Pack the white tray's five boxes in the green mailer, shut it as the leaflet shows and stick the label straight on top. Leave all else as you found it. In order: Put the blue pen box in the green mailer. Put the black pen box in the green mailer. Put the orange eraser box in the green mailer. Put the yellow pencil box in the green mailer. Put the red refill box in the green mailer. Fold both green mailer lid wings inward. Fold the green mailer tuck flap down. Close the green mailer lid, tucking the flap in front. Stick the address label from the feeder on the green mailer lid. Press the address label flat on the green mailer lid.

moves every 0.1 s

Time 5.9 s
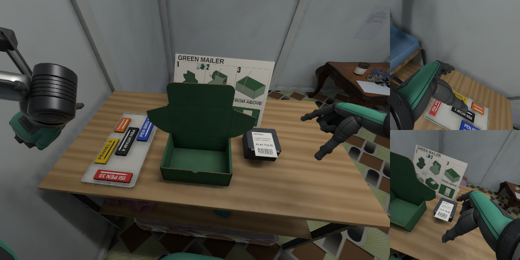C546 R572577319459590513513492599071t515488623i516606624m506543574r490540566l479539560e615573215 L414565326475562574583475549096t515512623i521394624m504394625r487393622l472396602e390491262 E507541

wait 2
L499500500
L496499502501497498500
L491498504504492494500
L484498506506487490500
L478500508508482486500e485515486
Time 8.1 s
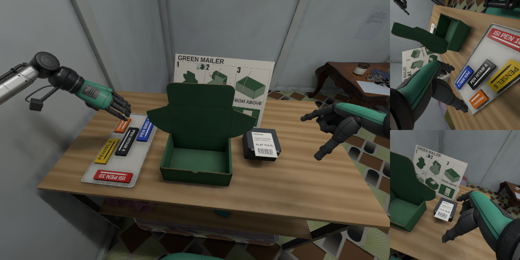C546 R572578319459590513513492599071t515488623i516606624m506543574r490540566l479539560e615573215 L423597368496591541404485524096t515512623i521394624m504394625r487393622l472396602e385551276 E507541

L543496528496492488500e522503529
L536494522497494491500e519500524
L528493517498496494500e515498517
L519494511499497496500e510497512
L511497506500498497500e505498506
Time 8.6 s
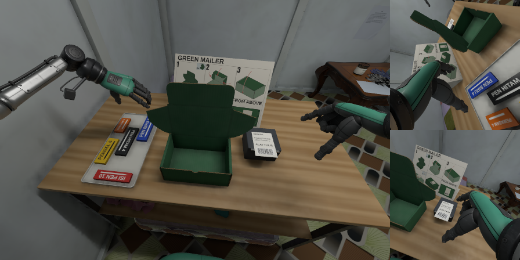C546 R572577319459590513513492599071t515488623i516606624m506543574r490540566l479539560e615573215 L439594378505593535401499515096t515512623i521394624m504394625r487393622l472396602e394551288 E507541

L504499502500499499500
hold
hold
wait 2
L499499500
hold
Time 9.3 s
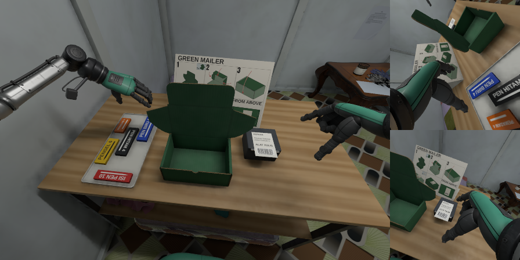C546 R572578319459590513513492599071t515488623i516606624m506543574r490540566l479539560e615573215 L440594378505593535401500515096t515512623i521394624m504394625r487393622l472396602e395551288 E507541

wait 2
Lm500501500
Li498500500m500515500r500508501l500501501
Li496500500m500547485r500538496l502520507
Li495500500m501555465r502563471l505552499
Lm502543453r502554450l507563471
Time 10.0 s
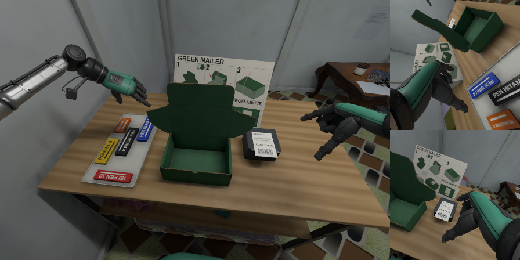C546 R572578319459590513513492599071t515488623i516606624m506543574r490540566l479539560e615573215 L440594378505593535401500515081t515512623i517394624m504438611r487433616l474419609e395551288 E507541

Li498500500m502518464r503528451l505542452
hold
Lm501501494l500500484
Lr500499497l501500498
L501508501t500495501i500505501r500499498l500500497
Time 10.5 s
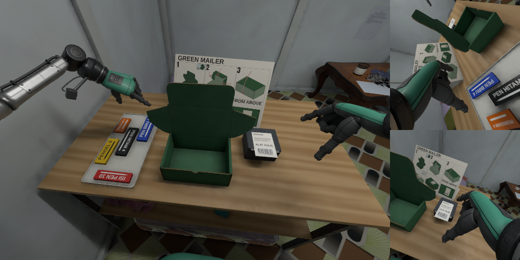C546 R572578319459590513513492599071t515488623i516606624m506543574r490540566l479539560e615573215 L440594379505593536401500515072t515512623i516395624m507456575r490460567l479462563e395551288 E507541

L504523502t500489501i500511501
L506536504t500488501i500511501
L507543506t500487500i500512500
L508543506t500488500i500512500
L506537505t500490501i500511501m500500499
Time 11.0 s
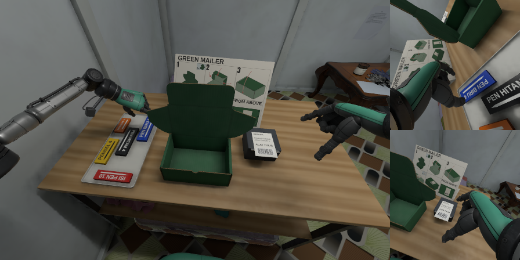C546 R572578319459590513513492599071t515488623i516606624m506543574r490540566l479539560e615573215 L443615381505594535401500515043t515493624i516414625m507456574r490459566l478461559e401558290 E507541

L504524503t500497500i500502500m499500500
L502511501t500495500i500505500
Lt501484498i501516498m500500498r500500498l501500498
L500499499t500501500i500501500m501500500r500501500l501500500
Lt499504500i499495500r500500501
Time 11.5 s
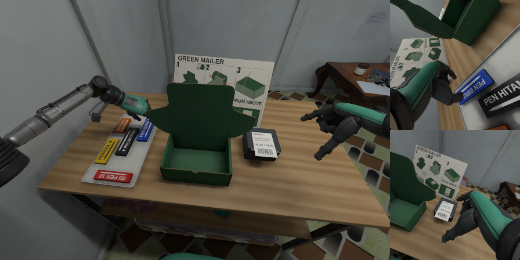C546 R572578319459590513513491599071t515488623i516606624m506543574r490540566l479539560e615573215 L444619382505593535401500515030t516484624i516423625m506456573r490460565l479461559e404561291 E507541

Lm500500501l500500501
hold
L499502500
L495509501500499499500
L492516502
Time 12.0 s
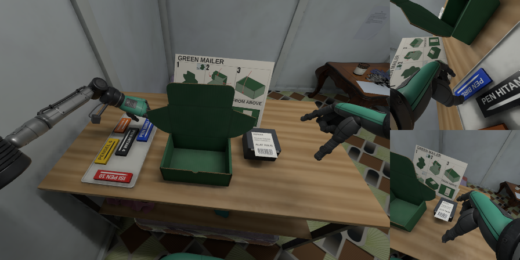C546 R572578319459590513513492599071t515488623i516606624m506543574r490540566l479539560e615573215 L443622382505593535401500514039t514490624i515417625m506456574r490460566l479461559e404561291 E507541

L492519502500499500500
L494518501
L496513500501499500500
L497509500
L497509500
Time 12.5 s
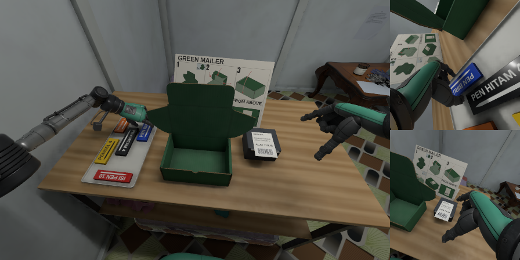C546 R572578319459590513513492599071t515488623i516606624m506543574r490540566l479539560e615573215 L440630382505593536401500512039t514490624i515417625m506456574r490460566l479461559e407564292 E507541

L498509500
L499506500
hold
Lt501500500
hold
Lt502500500
L500502500
L500503500
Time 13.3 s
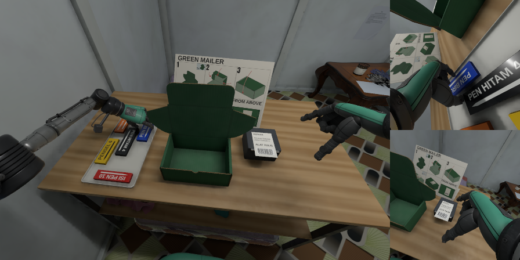C546 R572578319459590513513492599071t515488623i516606624m506543574r490540566l479539560e615573215 L439632382505593536401500513039t514490624i515417625m506456574r490460566l479461559e408565292 E507541

L500503500
Lt503500500
hold
hold
Lt502496500i500504500
L499501500t502495500i500505500
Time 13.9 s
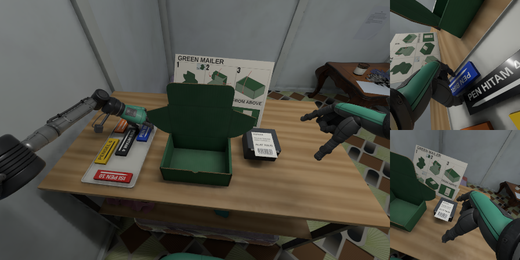C546 R572578319459590513513491599071t515488623i516606624m506543574r490540566l479539560e615573215 L439632383504593536401500513037t513489624i515418625m506456574r490460566l479461559e408565292 E507541

Li500505500
Lt501495500i500505500
Li500505500
Lt501496501i500505500
Lt501496501i500505500
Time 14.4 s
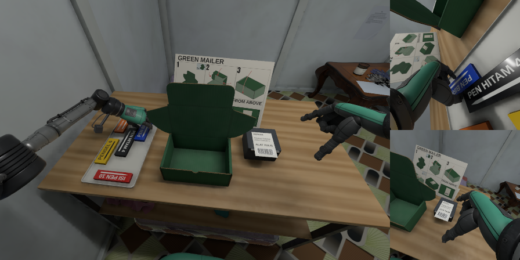C546 R572578319459590513513492599071t515488623i516606624m506543574r490540566l479539560e615573215 L439633383505593536401500513029t514484624i515425625m506456574r490460566l479461559e408565292 E507541

Lt501496500i500505500
Li500504500
Lt501489498i501511498m500500498r500500498l500500498
Lt502482497i502518496m500500497r500500497l501500497
Lt502480496i503520495m500500497
L500497500t502479496i503521495m500500497r500500497l501499497e497496501
L500485500499499500500t502483497i502516496m500500497r500500497
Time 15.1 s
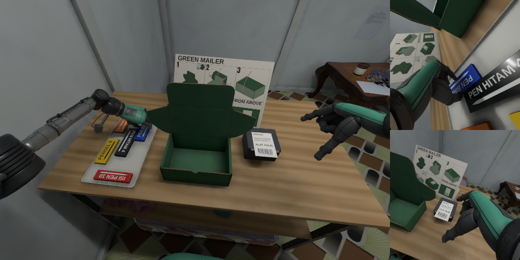C546 R572578319459590513513492599071t515488623i516606624m506543574r490540566l479539560e615573215 L439631383505593536401500513016t514476623i516434624m506456570r490460563l479461556e408565292 E507541

L499472499499496500500t502491498i501508498m500500497l500500498
L500458498500490500500t501493499i500506499m500500497r500500497l500500498
L499452495500484500500t500496500i500504500m500500497l500499498
L498459493500485500500t499507503i498492503m500500507r500500505l500500505
L499479495t499503503i499495503l500501506
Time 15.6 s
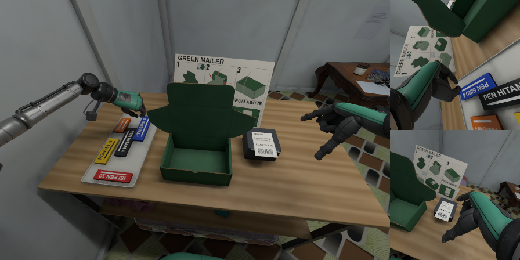C546 R572577319459590513513491599071t515488623i516606624m506543574r490540566l479539560e615573216 L439612381497593536400500493000t516465622i517443623m507457567r491460560l479460554e395557286 E507541

Lt499501502i499497503
Lt500496501i500502501
L499501501500500500500t500494500i500505500
Lt500494500i501506500
Lt500494500i501506500
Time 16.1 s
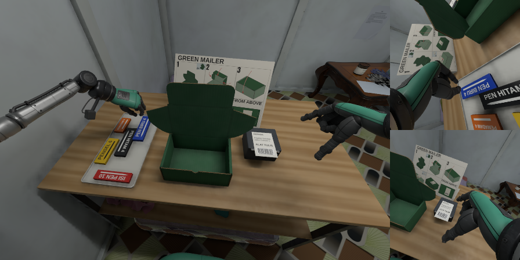C546 R572578319459590513513492599071t515488623i516606624m506543574r490540566l479539560e615573215 L438611380497593536400500492000t515463625i516443626m506456574r491460566l479461559e394557285 E507541

Lt500499500i500502500
L499505502500502500500t500508500i499492500
L499512506500505500500t500515500i499485500
L499516509500507500500t500519500i499481500
L498517509500508500500t500519500i499481500
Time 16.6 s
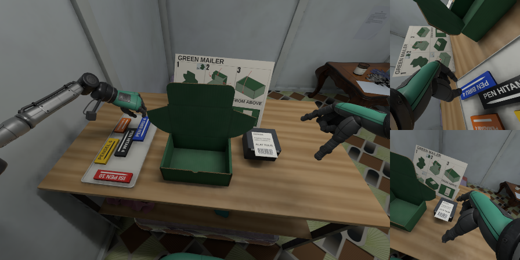C546 R572577319459590513513492599071t515488623i516606624m506543574r490540566l479539560e615573215 L438615383499593536400500498015t515474625i515432626m506456575r491460566l479461559e398559288 E507541

L497517508500508500500t500517500i500483500
L498516508500507500500
L499511505500504500500
L500504502
hold
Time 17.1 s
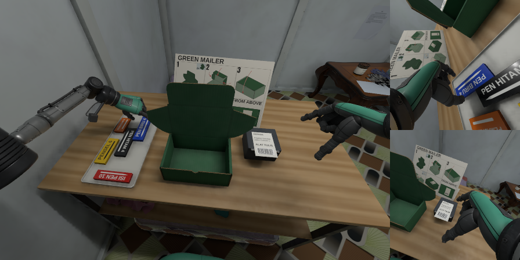C546 R572578319459590513513492599071t515488623i516606624m506543574r490540566l479539560e615573215 L437622386503593535400501508040t515491625i515415626m506456575r491460566l479461559e406561293 E507541

hold
L499510500
L499521500
L500523500
L500518500
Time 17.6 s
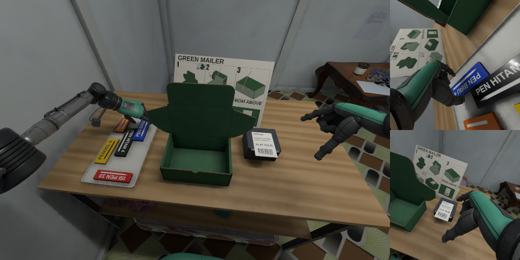C546 R572578319459590513513492599071t515488623i516606624m506543574r490540566l479539560e615573215 L437628386503593535400500508040t515491625i515415626m506456575r491460566l479461559e410563294 E507541

L500516499
L500514499
L501509500
hold
hold
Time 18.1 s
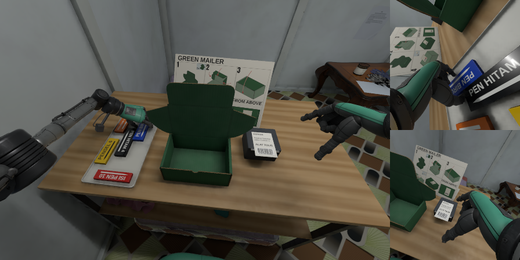C546 R572578319459590513513491599071t515488623i516606624m506543574r490540566l479539560e615573216 L437634386503593536400500508041t515491625i515415626m506456575r491460566l479461559e413565295 E507541

hold
Lt501495500i500504500
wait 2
Lt501496500i500504500
Li500504500
Li500504500
Lt501496500i500505500
Lt501496500i500506500
Lt501496500
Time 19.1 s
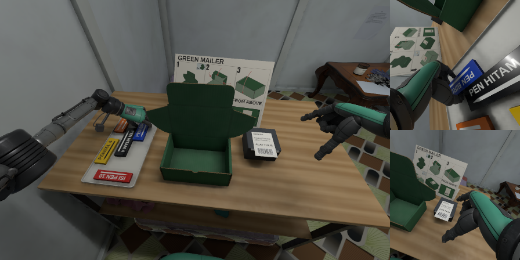C546 R572578319459590513513491599071t515488623i516606624m506543574r490540566l479539560e615573216 L437634386503593536400500508032t514486625i514423626m506456575r491460566l479461559e413565295 E507541

Lt501496500i501507500
Lt501495500i501507500
Li501507500
Li501506499
Lt501489498i501513497m500500498r500500498l500500498
Lt502481497i503520495m500500497r500500497l501500497
Lt502478495i503521494m500500497
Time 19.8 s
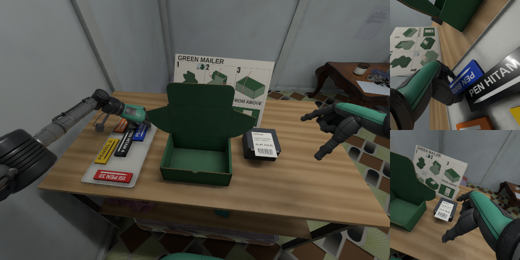C546 R572578319459590513513491599071t515488623i516606624m506543574r490540566l479539560e615573216 L437634386503593536400500508027t514484624i515428626m507456573r491460565l479461558e413565295 E507541

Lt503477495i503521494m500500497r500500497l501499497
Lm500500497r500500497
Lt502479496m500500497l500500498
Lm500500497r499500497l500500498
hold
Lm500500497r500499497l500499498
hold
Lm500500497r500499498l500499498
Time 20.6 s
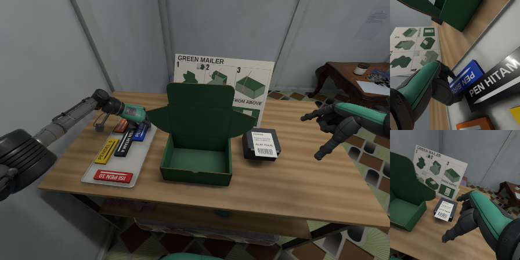C546 R572577319459590513513491599071t515488623i516606624m506543574r490540566l479539560e615573216 L437634386503593536400500508026t514483624i515428625m507456565r490459557l479460552e413565295 E507541

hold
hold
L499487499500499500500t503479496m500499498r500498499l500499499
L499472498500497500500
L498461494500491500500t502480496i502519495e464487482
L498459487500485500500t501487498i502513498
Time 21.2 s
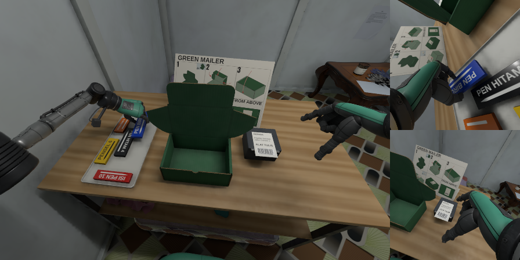C546 R572578319459590513513492599071t515488623i516606624m506543574r490540566l479539560e615573215 L437624385500593536400500501026t515483624i515429625m507455562r490457556l478458551e404562290 E507541

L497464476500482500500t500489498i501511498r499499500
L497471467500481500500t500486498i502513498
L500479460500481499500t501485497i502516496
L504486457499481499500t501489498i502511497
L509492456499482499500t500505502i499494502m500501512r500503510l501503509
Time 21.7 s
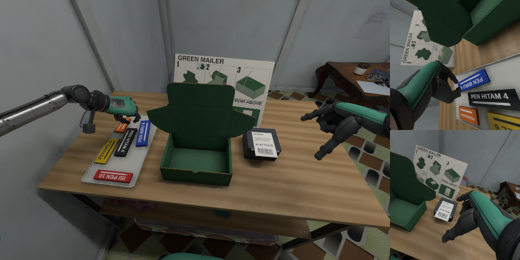C546 R572577319459590513513492599071t515488623i516606624m506543574r490540566l479539560e615573215 L435610370488593535405499470005t516469622i517443622m507455562r490457556l478458551e382551271 E507541

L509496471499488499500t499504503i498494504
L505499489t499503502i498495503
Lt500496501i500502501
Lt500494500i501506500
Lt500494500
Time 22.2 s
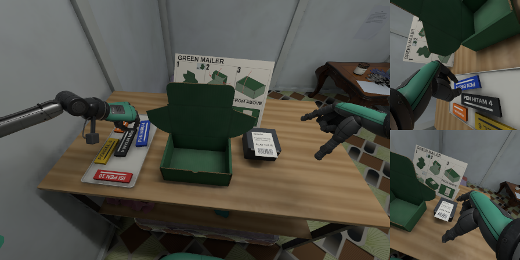C546 R572577319459590513513492599071t515488623i516606624m506543574r490540566l479539560e615573215 L437609360484593532410500457005t516468625i516441626m507456574r490460566l479461559e379548266 E507541

Lt499494500i500506500
Li500506500
Lt500496500i501505500
L500502502500501500500t500503500i499495500
L501507508500505500500t500509500i498485500
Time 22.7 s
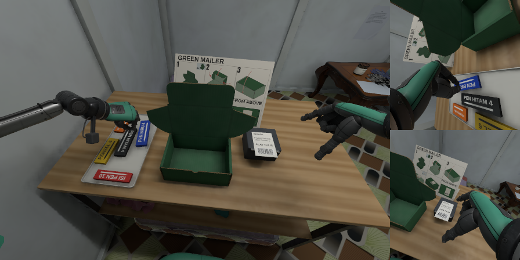C546 R572577319459590513513492599071t515488623i516606624m506543574r490540566l479539560e615573215 L437609360484593532410500457000t515462625i517448626m507456574r490459566l479461560e379548267 E507541

L502512515500510500500t500515500i498482500
L503515520500513500500t500518500i499480499
L502516522500514500500t500517500i500483499
L502517523501515500500
L502516522501514500500
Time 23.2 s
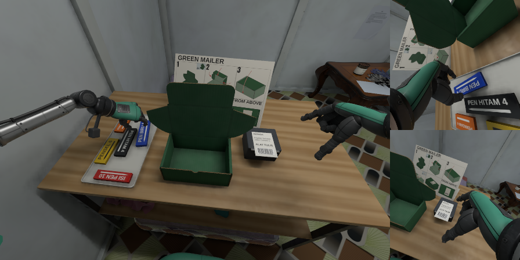C546 R572577319459590513513492599071t515488623i516606624m506543574r490540566l479539560e615573215 L439617370492593535402500479031t515485625i515421626m507456574r490459566l479461560e387557276 E507541

L502513518501512500500
L502509512500508500500
L501504506500504500500
hold
hold
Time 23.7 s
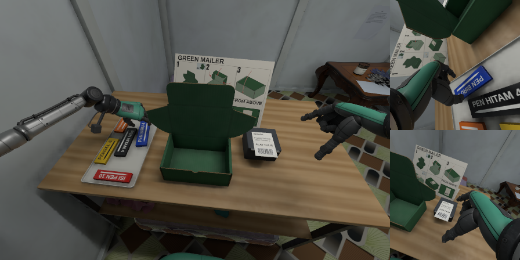C546 R572577319459590513513492599071t515488623i516606624m506543574r490540566l479539560e615573215 L440622376497593535400500492034t515487625i515420626m507456574r490459566l479461560e394561282 E507541

hold
L500510499
L500520499
L500522499
L499519499t500495500i500503500
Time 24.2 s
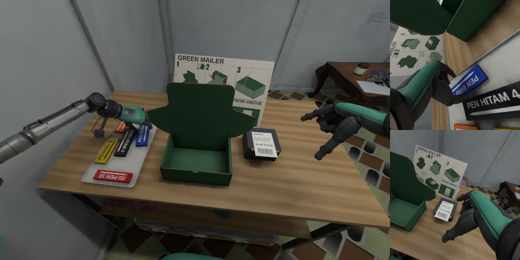C546 R572577319459590513513492599071t515488623i516606624m506543574r490540566l479539560e615573215 L440627376497593535400500492034t515487625i515420626m507456574r490459566l479461560e395564282 E507541

L500516499t500493500i500505500
L500515500i500505500
L500509500t500500499i500505500
Lt500497499
Lt501489498i501512498m500500498r500500498l500499498
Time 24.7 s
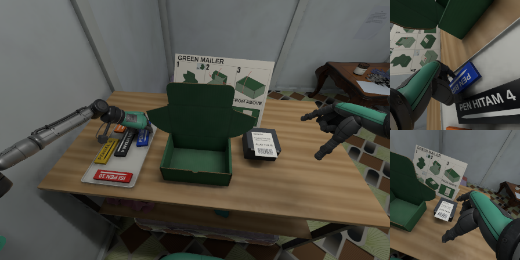C546 R572577319459590513513491599071t515488623i516606624m506543574r490540566l479539560e615573215 L440634376497593536400500492027t514482624i514424626m507456574r490459566l479461559e397566283 E507541

Lt502480496i502518496m500500497r500500497l501500497
Lt502479496i503520495m500500497
Lt502479496i503520496m500500497r500500497l501499497
Lm500500497r500500497l501500497
Lm500500497
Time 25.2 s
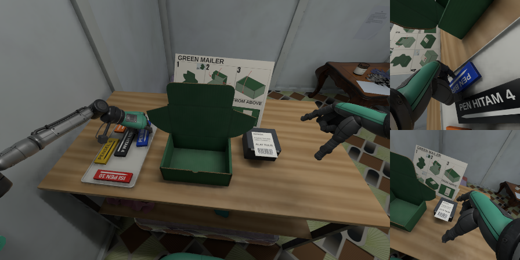C546 R572577319459590513513491599071t515488623i516606624m506543574r490540566l479539560e615573215 L440634376497593536400500492025t515480624i515425625m507456569r490460561l479460555e397566283 E507541

Lm500500497r500499497l500500498
hold
L500501500m500500497r500499497l500499498
L500496500
L500491499i502520495m500500497r500499498l500499498
L500487500
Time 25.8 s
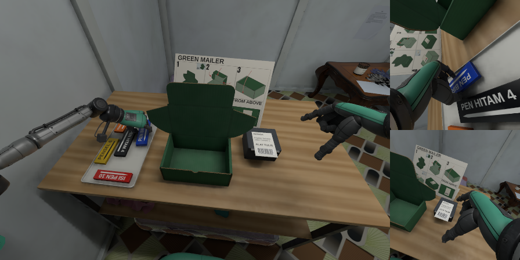C546 R572577319459590513513492599071t515488623i516606624m506543574r490540566l479539560e615573215 L440632376497593536400500492025t515480624i515425625m507456564r490458557l479459552e397565282 E507541

L500487500
L500486500m500499499r500499499l500499499
L500488500e495492500
L500492500
hold
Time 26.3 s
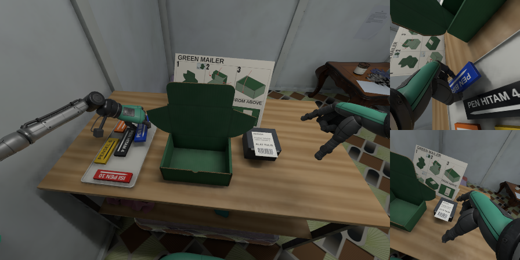C546 R572577319459590513513492599071t515488623i516606624m506543574r490540566l479539560e615573215 L440626376497593536400500492025t515480624i515425625m507455563r490457556l478458550e394562282 E507541

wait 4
L501500500
hold
hold
hold
L497493487500493500500
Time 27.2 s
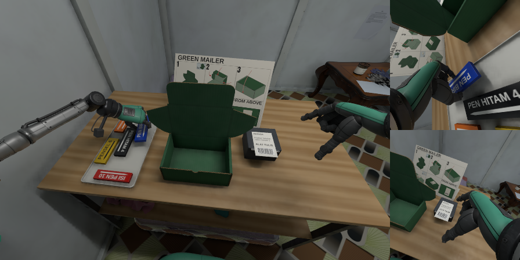C546 R572577319459590513513492599071t515488623i516606624m506543574r490540566l479539560e615573215 L440626376497593536400500492025t515480624i515425625m507455563r490457556l478458550e395562282 E507541

L495486473500487500500
L496481464500483500500
L501479461500482500500
L509479461500481500500
L516480462499481500500
